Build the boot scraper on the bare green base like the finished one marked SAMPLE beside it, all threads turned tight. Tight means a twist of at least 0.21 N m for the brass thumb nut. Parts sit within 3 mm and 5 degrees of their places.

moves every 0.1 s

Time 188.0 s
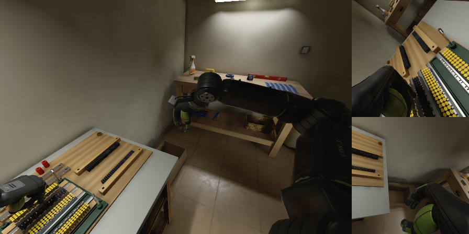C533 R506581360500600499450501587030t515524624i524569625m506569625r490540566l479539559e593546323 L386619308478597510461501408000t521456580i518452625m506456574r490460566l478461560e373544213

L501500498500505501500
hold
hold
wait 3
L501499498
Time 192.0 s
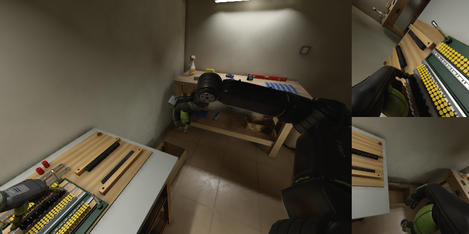C533 R506581360500600499450501587030t515524624i524569625m506569625r490540566l479539559e593546323 L385625309478597511459501409080t516525617i522397625m506463570r491466565l479466561e372549214

L499502499i500494498e500503501
L500500499i500494498
Li501494498
Li501494497
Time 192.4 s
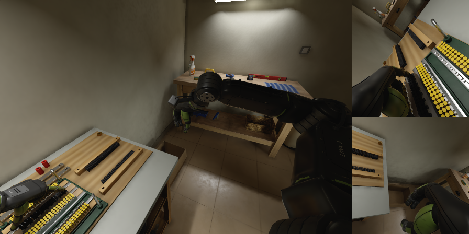C533 R506581360500600499450501587030t515524624i524569625m506569625r490540566l479539559e593546323 L384625309478597511459501409083t516525617i523390623m506463570r491466565l479466561e372550213

Li501494497
Li500492496
Li501490494
Li501490494
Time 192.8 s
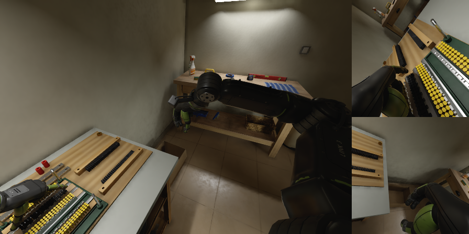C533 R506581360500600499450501587030t515524624i524569625m506569625r490540566l479539559e593546323 L384626309478597511459501409088t516525617i523380617m506463570r491466565l479466561e372550213

Li501491494
Li501490493
hold
hold
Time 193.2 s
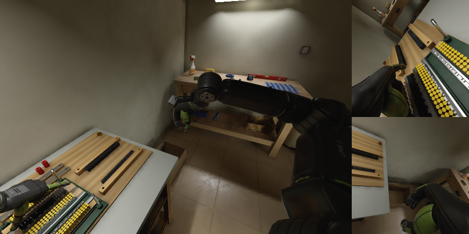C533 R506581360500600499450501587030t515524624i524569625m506569625r490540566l479539559e593546323 L384626309478597511459501409094t516525617i525369609m506463570r491466565l479466561e372550213

hold
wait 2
L499503498498497501500
L497506497496494502500
L497506497497495502500
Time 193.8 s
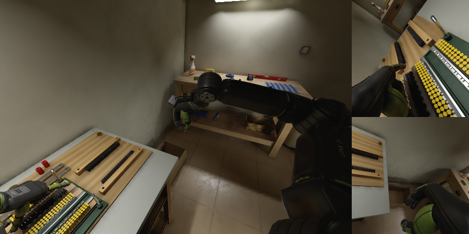C533 R506581360500600499450501587030t515524624i524569625m506569625r490540566l479539559e593546323 L383627308476597507463497407094t516525617i525368609m506463570r491466565l479466561e372550215

L498506498498497502500
L499507499
L498507500
L499504499
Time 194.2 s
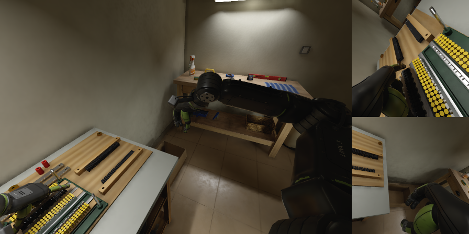C533 R506581360500600499450501587030t515524624i524569625m506569625r490540566l479539559e593546323 L382630308475597504465495406094t516525617i525368609m506463570r491466565l479466561e372551216

hold
hold
hold
Lt500499501i498506505
Lt500489505i498505504
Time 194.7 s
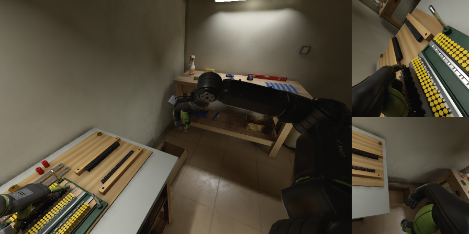C533 R506581360500600499450501587030t515524624i524569625m506569625r490540566l479539559e593546323 L382631308475597504465495406093t516525618i524370611m506463570r491466565l479466561e372551216

Lt499483507i498505504
Lt498477508i497508506
Lt497476507i497509506
Lt496474507
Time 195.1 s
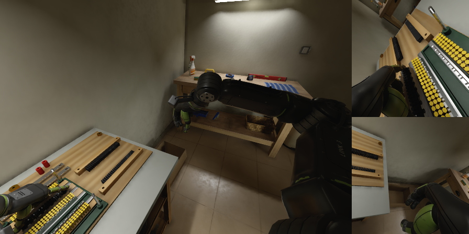C533 R506581360500600499450501587030t515524624i524569625m506569625r490540566l479539559e593546323 L382630308475597504465495406088t514519620i522369610m506463570r491466565l479466561e372551217

Lt497471507
Lt499464506
Lt499464506
hold
hold
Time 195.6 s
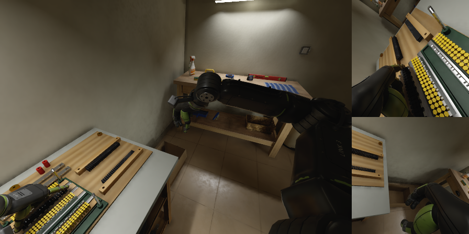C533 R506581361500600499450501587030t515524624i524569625m506569625r490540566l479539559e593546324 L382630307475597504466494406085t513516621i522368609m506463570r491466565l479466561e372551217

hold
L500499501500500499500
L500497499500500498500
L500496500499500497500
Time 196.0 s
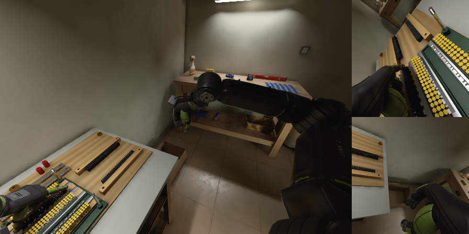C533 R506581361500600499450501587030t515524624i524569625m506569625r490540566l479539559e593546324 L382630306476597503466494406082t511512622i522367608m506463570r491466565l479466561e372550215

L500496501498500495500
L499498503497500493500
L498500505495500491500
L497501507494500490500
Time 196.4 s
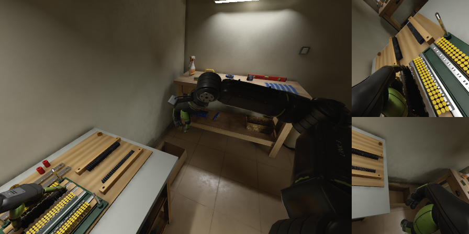C533 R506581361500600499450500587030t515524624i524569625m506569625r490540566l479539559e593546324 L381629306488599498465494406077t512509624i522370610m506463570r491466565l479466561e372551216

L497502507495500490500
L498503507495500492500
L498504507495500493500
L499506506496500495500
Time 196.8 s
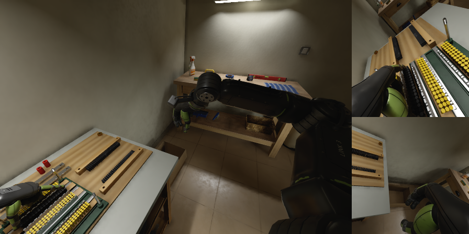C533 R506581361500600499450500587030t515524624i524569625m506569625r490540566l479539559e593546324 L380629307501600494464495407078t513509624i523370610m506463570r491466565l479466561e372555219

L500507506496500496500
L501507506
L500508506497500499500
L501508506497500499500
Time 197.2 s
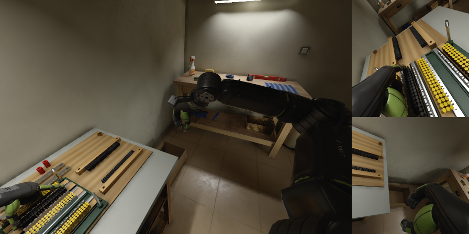C533 R506581361500600499450500587030t515524624i524569625m506569625r490540566l479539559e592546325 L379629307506600493464495407078t514509623i524370611m506463570r491466565l479466561e372557220

hold
hold
Re500500500 L502500506498501502500e501493507
L504493506499501504500
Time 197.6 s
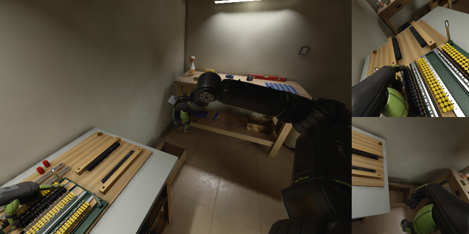C533 R506581361500600499450500587030t515524624i524569625m506569625r490540566l479539559e593546324 L379628307504600492464494407077t513509624i522371611m506463570r491466565l479466561e372556220

L508489506503502509500
L513488504507503513500t503474503i499506504l502499500
L516486504509503515500t504474503i499502501
L517485504510503516500t505475503i499503502
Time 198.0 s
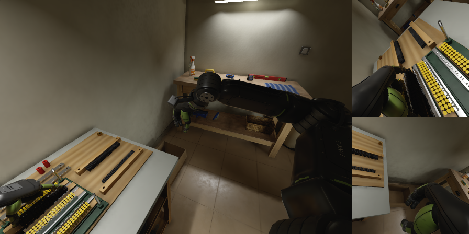C533 R506581361500600499450501587030t515524624i524569625m506569625r490540566l479539559e593546324 L382623307485599502462496408072t514508624i520378616m506463570r491466565l480466561e372550216

L515487504509503513500
L513491505508503510500
L509495505
L507497505503502501500t502476503
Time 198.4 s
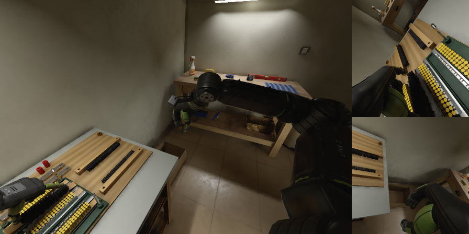C533 R506581361500600499450501587030t515524624i524569625m506569625r490540566l479539559e593546324 L385620307473596510460498408070t515507624i520381618m506463570r491466565l480466561e372547213

L505499505
Lt501476503
hold
Lt501482503i500498498m500499505r499501501
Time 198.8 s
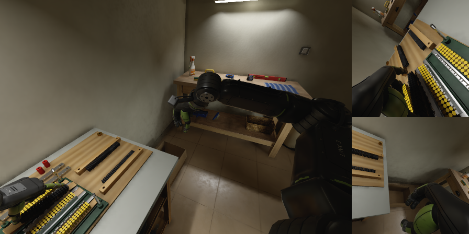C533 R506581361500600499450501587030t515524624i524569625m506569625r490540566l479539559e593546324 L385620307473596511459498409071t514508624i520381618m506463570r491466565l480466561e372547213

Lt501497501i501492494m499487527r499498517l500500505
Lt501515494i501495495m499454545r496473544l498491530
Lt504523487i501490490m503420534r496428546l493453544
Lt501521486i501493493m503424512r496408519l487418522
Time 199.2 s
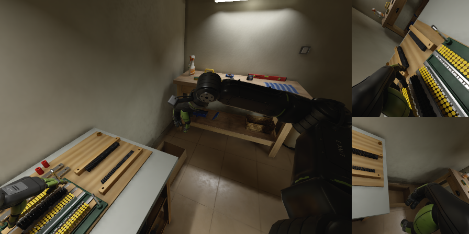C533 R506581360500600499450501587030t515524624i524569625m506569625r490540566l479539559e593546323 L386620308473596511459499409096t515522619i521375613m507422616r487440610l478455593e372547212

Lt502514488i500494493m498451493r500431495l490422493
Lt499506493i500498497m497480492l496455479
Lm497492496r501491495l502487489
Ll501495494
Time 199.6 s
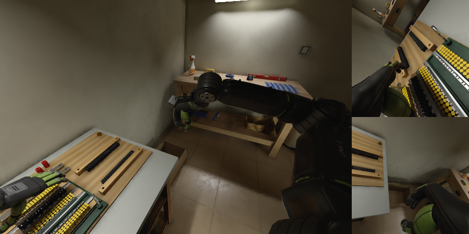C533 R506581360500600499450501587030t515524624i524569625m506569625r490540566l479539559e593546323 L386620308473596512458500409096t516537608i521370607m504371609r487370605l469377586e372547212

Lt500499500i500502502m500500501r500500501l501500499
L500504500500500501500t497497502i500503503m500502502r500502502
L499511500501500503500t499497502
L498516499502499504500t500498501l500499499
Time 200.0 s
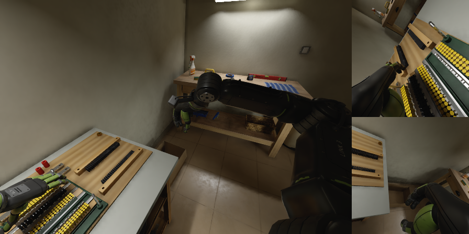C533 R506581360500600499450501587030t515524624i524569625m506569625r490540566l479539559e593546323 L385624308470595513459499409096t514534609i521373609m504372611r487372607l470379588e372548213

L498517499502499504500
L498515499502500503500e500506505
L497512500501500502500
L496510500
